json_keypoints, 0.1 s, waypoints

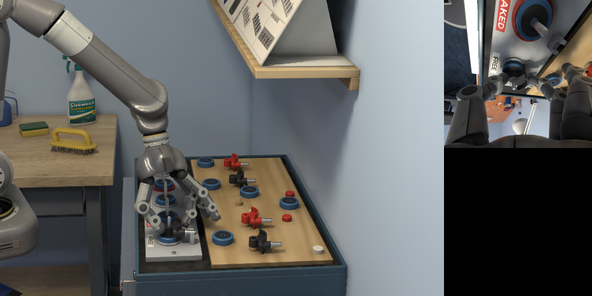R 432 -219 59, 6 -32 -95, 99 -8 9, 39, tips 0 -32 176, 30 94 176, 0 30 178, -30 95 176. Base. Camera -168 -1582 799, 44 83 -35, 89 -46 2
{"arm": {"points": [424.7, -180.6, 172.5, 403.3, -216.4, 56.2, 461.4, -220.9, 61.6], "thumb": [0.0, -31.5, 175.6], "index": [30.3, 94.3, 176.2], "middle": [0.0, 30.3, 178.0], "ring": [-30.3, 94.6, 176.2]}, "base": [0.0, 0.0, 0.000]}

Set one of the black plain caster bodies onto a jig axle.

{"arm": {"points": [426.3, -182.3, 200.6, 402.3, -217.9, 84.0, 466.2, -222.9, 90.1], "thumb": [0.0, -34.8, 175.6], "index": [30.3, 100.3, 173.2], "middle": [0.0, 32.7, 178.0], "ring": [-30.3, 99.6, 173.2]}, "base": [0.5, 0.0, -0.001]}
